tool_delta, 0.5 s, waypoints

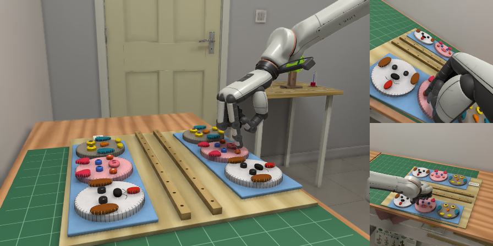R 144 259 772, -4 99 -15, -94 -9 -34, 0, tips 30 63 114, 24 68 177, 9 62 105, -14 57 94, -32 55 85. Base. Camera 321, 0 26 96, 100 -1 0

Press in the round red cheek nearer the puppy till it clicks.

R498492525500501500500t500501501i500500500m500500500r500500500l500500500 B500500500
